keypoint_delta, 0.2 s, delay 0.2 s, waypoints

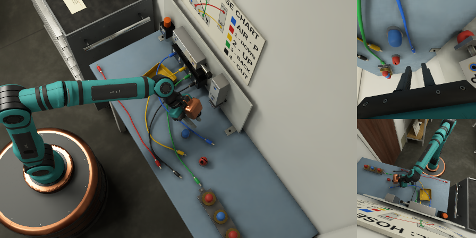R 97 1493 610, 63 66 -41, 55 0 83, 26. Camera 1600, 2 92 39, 100 -2 0

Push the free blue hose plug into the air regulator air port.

R513519489502499499501500500
